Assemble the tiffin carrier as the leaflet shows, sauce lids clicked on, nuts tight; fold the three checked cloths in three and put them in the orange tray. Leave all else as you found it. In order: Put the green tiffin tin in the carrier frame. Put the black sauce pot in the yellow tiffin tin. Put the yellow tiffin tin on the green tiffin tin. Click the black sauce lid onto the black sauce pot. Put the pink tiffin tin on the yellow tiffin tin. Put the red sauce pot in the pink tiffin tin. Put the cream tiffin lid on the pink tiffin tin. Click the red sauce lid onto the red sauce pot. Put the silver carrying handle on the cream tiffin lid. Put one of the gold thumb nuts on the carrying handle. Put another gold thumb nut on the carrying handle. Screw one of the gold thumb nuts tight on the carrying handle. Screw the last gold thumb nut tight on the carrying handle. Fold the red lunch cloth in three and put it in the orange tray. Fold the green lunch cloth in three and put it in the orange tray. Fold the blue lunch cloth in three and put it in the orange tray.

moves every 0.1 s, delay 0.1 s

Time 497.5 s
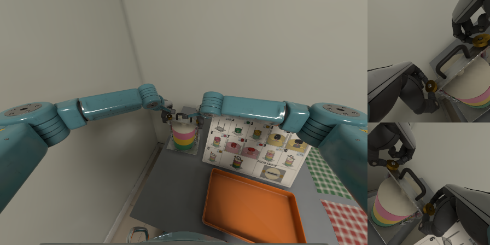C546 R520609354500600500501500600013t517527606i518565608m506545564e588555300 L481610364500600500476500403012t517474606i518439607m506456571e415554299 E500546

Li503517492m500500497
L502500500500501500500t501486494m500500497
L502500500m500500497
hold
L501500499i503518490m500500497
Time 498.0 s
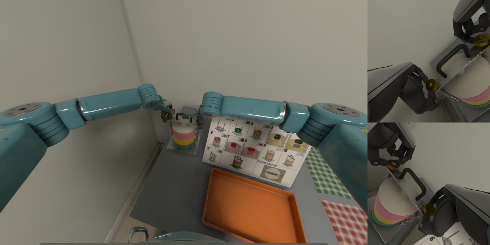C546 R520609354500600500501500600013t517527606i518565608m506545564e588555300 L481610364500600500476500403009t518472607i519439608m506456566e414554299 E500546

hold
hold
Lm500499498
L501500500
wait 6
L501500500
hold
hold
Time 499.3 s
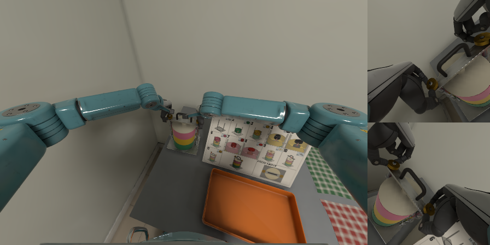C546 R520609354500600500501500600013t517527606i518565608m506545564e588555300 L480610364500600500476500403008t520470607i518439608m506455562e414554299 E500546

L501500499
hold
hold
L501500500
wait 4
Lt502487494i503516492
hold
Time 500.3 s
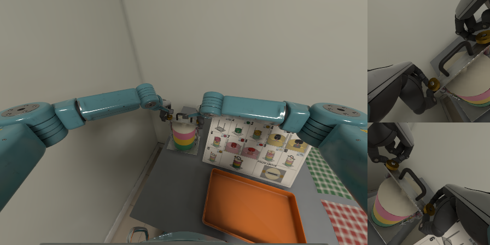C546 R520609354500600500501500600013t517527606i518565608m506545564e588555300 L479610365500600500476500403001t516467604i519446605m506455562e414554299 E500546

Lt503487495i503515493
Lt504488494i503514492
L505498498500502500500t504488494i503514491
L504499498500503500500t504486493i503515490
L503499499500504500500
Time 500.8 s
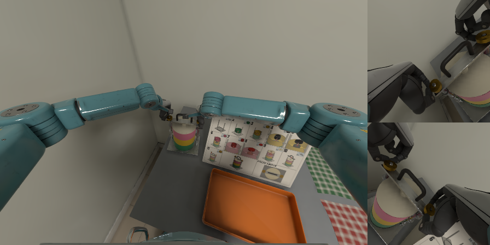C546 R520609354500600500501500600013t516527606i518565608m506545564e588555300 L479610365500600500475500403000t515463604i520451606m506455562e414554299 E500546

L503499499500505500500t504485492i503514489
L503499499500505500500t504484492
L503499499500504500500t504484491
L502500499500504500500i503514488
L502500499500504500500
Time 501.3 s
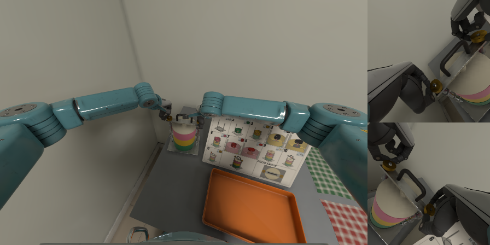C546 R520609354500600500501500600013t516527606i518565608m506545564e588555300 L479610365500600499468499405000t515461605i520453607m506455562e413554298 E500546

L502500499500504500500
L502500499500504500500
L502500499500505500500
L502500499500505499500
L502500499500504499500
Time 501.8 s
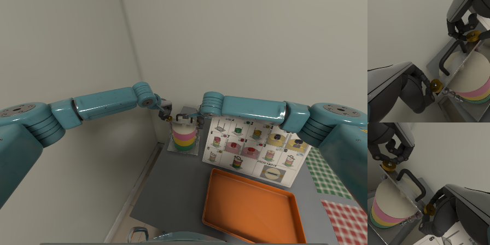C546 R520609354500600500501500600013t516527606i518565608m506545564e588555300 L479610365500600499462499408000t515461605i520453607m506455562e412554298 E500546

L502500499500504500500
L502500499500504500500
Rt502501499 L502500500500504500500
L502500500500504500500
L502500499500504500500
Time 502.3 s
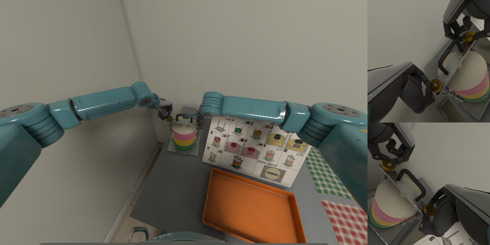C546 R520609354500600500501500600013t517527606i518565608m506545564e588555300 L480610365500600499455500411000t515461605i520453607m506455562e412554298 E500546

L501499499501504500500
L501500499500505500500
L502500499500505500500
L502500500500504500500
L501500499500504500500
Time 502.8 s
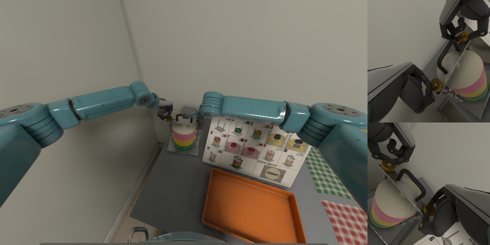C546 R520609354500600500501500600013t517527606i518565607m506545564e588555300 L480610365500600500448500415000t515461605i520453607m506455562e411554298 E500546

L501500499500504500500
L501500500500504500500
L502500500500504500500t504488494i502508493m500500501
L502500499500504500500t504488493
L501500499500503500500m500500502
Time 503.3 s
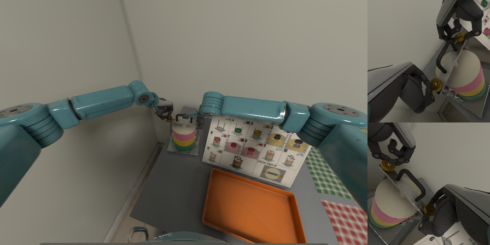C546 R520609354500600500501500600013t517526606i518565607m506545564e588555300 L480610365500600500442500418000t515461605i520452607m506455563e411554298 E500546

hold
Lt504487493i502510492
Lt504486492
Lt504487492
Lt504490495i502507494
Lt502501500i499493499m500501504
Lt500516502i497478501m500501507
Lt500522502i496474501m500501504
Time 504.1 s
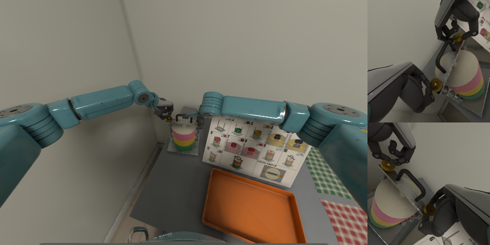C546 R520609354500600500501500600013t517526606i518565607m506545564e588555300 L480610365500600500441500419000t515461605i520451607m506456565e411554298 E500546

Lt499522501i497480501m500500502
Li499488500m500500505
Lt500505500
Lt501501500
Lm500500501
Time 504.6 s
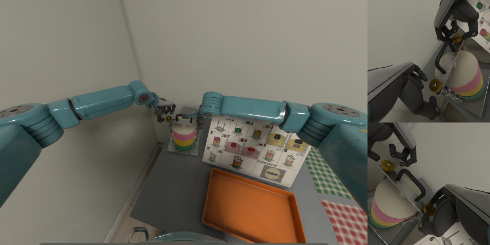C546 R520609354500600500501500600013t518526606i518565607m506545564e588555300 L480610364500600500441500419030t515484607i516423608m506457573e411554298 E500546

hold
hold
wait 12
L500500500500493500500
L500500500500486500500
L500499500500483500500
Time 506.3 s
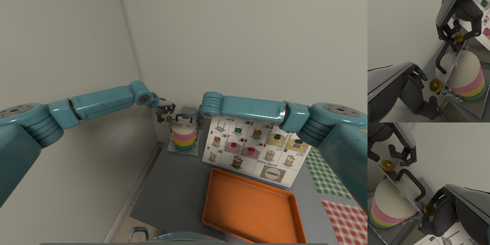C546 R520609354500600500501500600013t518526606i518565607m506545564e588555300 L480610364500600499446500416030t516484607i516422608m506457574e411554298 E500546

L499500500500483500500
L499500500500483500500
L500500500500483500500
L500500500500483500500
L500500499500484500500
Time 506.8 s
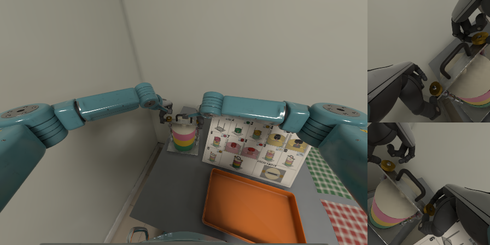C546 R520609354500600500501500600013t518526606i518565607m506545564e588555300 L480609364501600499478500402030t516484607i516422608m506457574e414555299 E500546

L500500499500484500500
L500500500500483500500e510499504
L501500500500483500500
L501500500500485501500
L502500500500490501500t503499500
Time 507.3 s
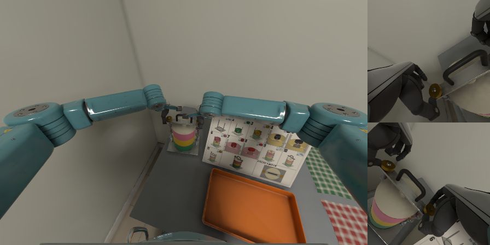C546 R520609354500600500501500600013t518526606i518565607m506545564e588555300 L479609364501600500505500400030t513484607i516422608m506457574e418555300 E500546

L503500500500496500500t504499500
Lt506499500
hold
Lt507500500
L503500501t504496499i500505500
L502500500
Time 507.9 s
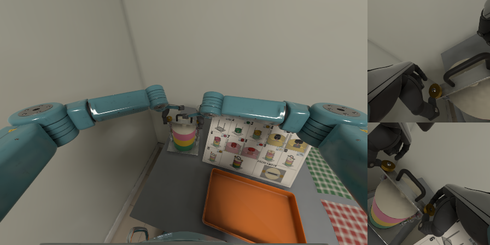C546 R520609354500600500501500600013t518526606i518565607m506545564e588555300 L479610364500600500511500401029t513484607i516422608m506457574e419555301 E500546

Lt503496500i500505500
L501499500t504495500i501505500
L501499500500501500500i501505500
Li500505500
Lt503497500i501505500
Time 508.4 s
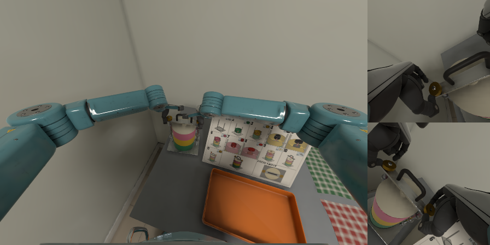C546 R520609354500600500501500600013t518526606i518565607m506545564e588555300 L479609364501600500510500401021t514479607i517431608m506457574e419555300 E500546

L501500500i500505500
Lt503496500i501505500
L500500500t503495500i501505500
Li501505500
Lt502495499i500505500
